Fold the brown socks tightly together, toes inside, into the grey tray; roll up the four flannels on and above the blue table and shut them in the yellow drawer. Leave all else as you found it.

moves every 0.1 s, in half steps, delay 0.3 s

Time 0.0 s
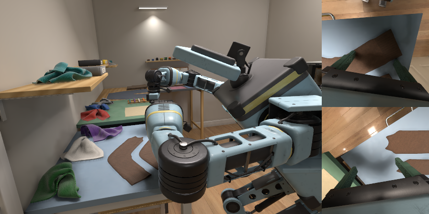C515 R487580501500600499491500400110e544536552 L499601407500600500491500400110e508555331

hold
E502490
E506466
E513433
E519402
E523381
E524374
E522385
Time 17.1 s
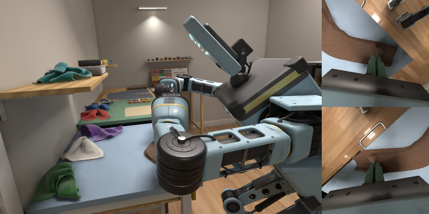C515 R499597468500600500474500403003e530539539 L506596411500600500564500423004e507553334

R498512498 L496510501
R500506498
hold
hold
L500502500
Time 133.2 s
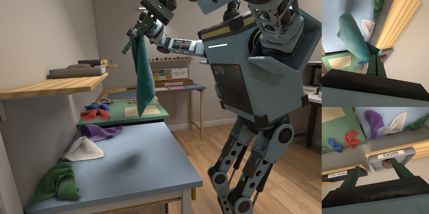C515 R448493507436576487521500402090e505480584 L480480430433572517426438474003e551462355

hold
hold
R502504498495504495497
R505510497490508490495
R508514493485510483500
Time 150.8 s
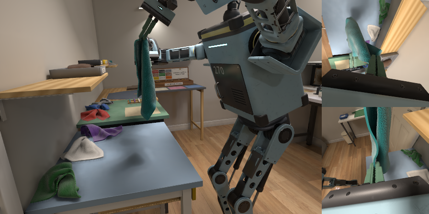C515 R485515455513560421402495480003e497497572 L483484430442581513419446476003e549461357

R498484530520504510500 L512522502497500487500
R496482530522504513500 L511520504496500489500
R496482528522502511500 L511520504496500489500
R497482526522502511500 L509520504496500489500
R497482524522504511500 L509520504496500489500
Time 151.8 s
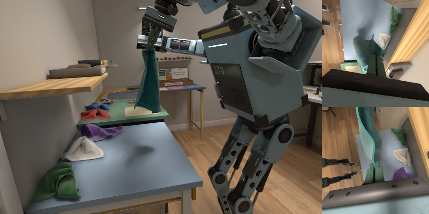C515 R484507469494586449403482482003e499478572 L488494432460591509410463479003e545462361

R498482518520504510500e506460483 L507520514496500489500
R499486514516504510500 L507516514498500491500
R500490508513502507500 L504510509499500494500
L501506504
R500498502
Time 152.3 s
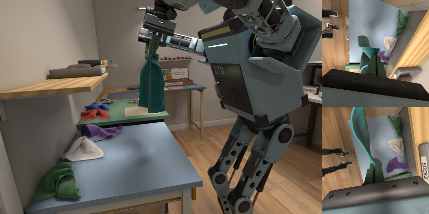C515 R483501475483594469405476481003e500467567 L491500436471595505406472480003e540462365

hold
R500500500
hold
R498510498e493518496 L500508500500500498500e492516500
R496526499e481546494 L498524500e478546499
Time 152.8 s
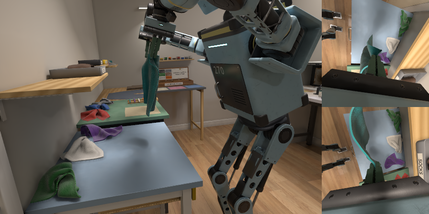C515 R483500476481594473405475480003e500465566 L491501437472596505406474480003e540463366

R496540501500500498500e473570490 L496540499501500496500e468576497
R498544500500500498500e473576490 L498546500e467586499
R500550500e475578491 L500550500e469588500
R502552500e477576491 L502552500e473584501
R502546500e481568492 L500546500e477574501
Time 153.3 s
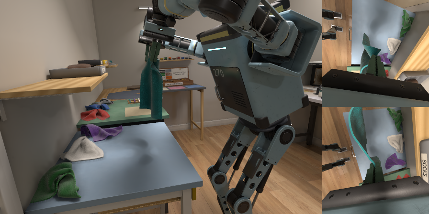C515 R483506475481595473405476480003e497475565 L491506437474596505405475480003e536472365

R502536498e486556491 L500538500e483560503
R500538500e488556491 L502538500e483560505
R500540500e488556491 L502538500e483560505
R500536500e489550494 L500536500e487552505
R500534500e491546494 L500534500e489548504
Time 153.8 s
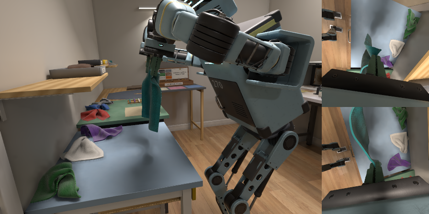C515 R483520475482595473405476480003e490497562 L491520437474596506405475480003e528497366

R502536500500500502500e489550494 L500538500e487554503
R502532500e491546492 L500532500500500502500e489548504
R500530500e491542494 L500530500e489542504
R500534500e491548492 L502534500e487548505
R500536500e490552490 L502536500e486554507
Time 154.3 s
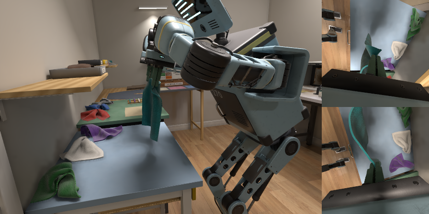C515 R483529475481594473405475480003e488508561 L491530437474596505405475480003e525509366

R500526500e490544488 L500524500e486546509
R500512500500500502500e492528488 L500512500e490532508
Re497512493 Le495512505
hold
R502504500
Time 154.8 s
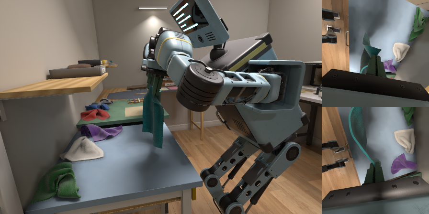C515 R483538475481594473405475480003e486521559 L491538437473596505405474480003e522522368

L500502500500500500500
hold
R502500500 L502500500
R509500504500500498500 L510502500500500498500
R517500508501500496500e505484513 L520502500501500496500e508486491
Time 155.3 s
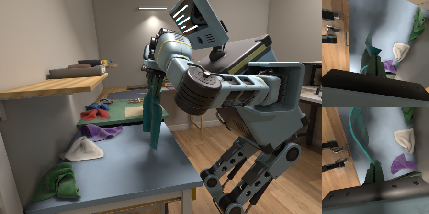C515 R483538475480594473405474480003e485523558 L491538437473596505405474480003e521523369

R527502510501500494500e508472520 L531504500499500494500e511478486
R536504514502500492500e512472523 L538504502502500492500e516472483
R539508516502500488500e511478525 L541508500502500488500e518474481
R532512515503502486500 L537512500503500486500e518476483
R515524507502500488500 L518522500502500488500e515484485
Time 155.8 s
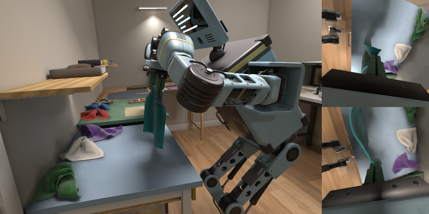C515 R487538477483595474405477480003e486520560 L495538437475597505405476480003e523521367

R498532502 L498530498502500492500e513492484
R486534499500500498500 L487532495e511496488
R482534498 L483534494e506506491
R480534496 L479534494e501514496
R478532496 L477534495
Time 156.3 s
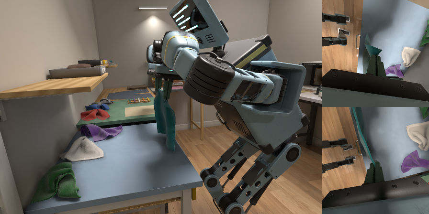C515 R493543480491597476403486480003e487519564 L502543437484598507403485479003e527516362

R475532495 L477532495500500502500
R473530494500500502500 L475528495
R473528494 L473528494500500502500
R472528496500500502500 L471526494
R472526496 L471526494500500502500
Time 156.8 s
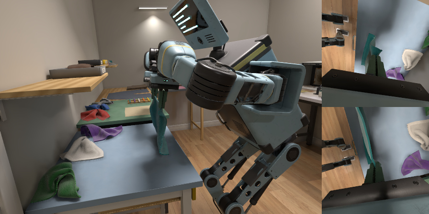C515 R487552479491597476403486480003e487525565 L496552435484598507403485479003e528519361

R471526494500500502500 L471526494
R471524492 L471524494500500502500
R471526494500500502500 L471524494
R471524494 L471524494500500502500
R471524494500500502500 L471526494
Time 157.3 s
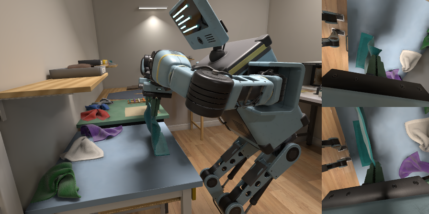C515 R479559477490596475403484480003e487530565 L488559434482598506404484479003e527524361

R471524494500500502500 L471526492500500502500
R471526494499500504500 L469524492
R469524493 L469524493500500502500
R468524495 L471524494e497506504
R468524495 L471524494500500502500
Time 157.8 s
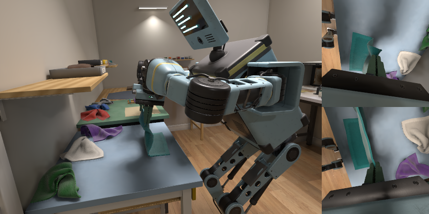C515 R471566475488596475404483480003e486534563 L480566432480598506404482480003e526528362

R471524494500500502500 L469522493
R471524494499500504500 L469524493500500502500e494524507
R469522493 L469522493
R469522493 L469522493500500502500
R469522493500500502500 L469522493499500504500
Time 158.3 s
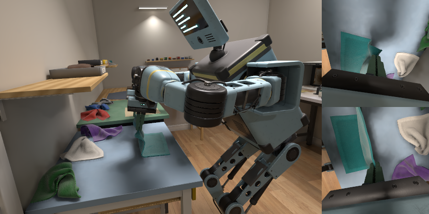C515 R463573474487596475404481480003e486537562 L472573430479598506404481480003e525531363

R467522493499500504500 L469522493
R467520493 L467520493
R469520493500500502500 L467520493500500502500
R467520493499500504500 L467520491499500504500
R467520493 L467520493
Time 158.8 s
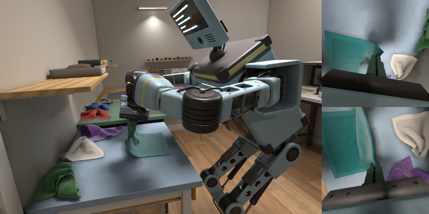C515 R454579472485595474404479480003e485540559 L463579428477597505404478480003e523535365

R469518493500500502500 L469518493500500502500
R473514494 L475514495500500502500
R480508498500500502500 L482510496
R492504498 L490504498500500502500
hold
